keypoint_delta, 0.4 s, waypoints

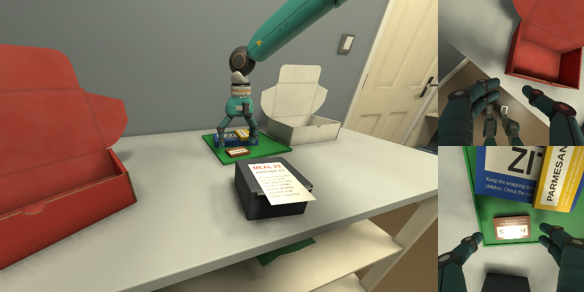R 62 194 457, 0 100 1, 94 0 34, 94, tips 0 -56 146, 12 55 147, -12 55 147. L -338 105 35, -15 90 41, 57 -26 78, 36, tips 0 27 145, 12 -26 146, -12 -26 146. Base. Head -46 25. Camera 1070, 0 42 91, 100 0 0

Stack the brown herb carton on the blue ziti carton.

R503532502496500498504501501t500500500i500500500m500501500 L500500500503499504497501497t500500500i500500500m500500501 E501500
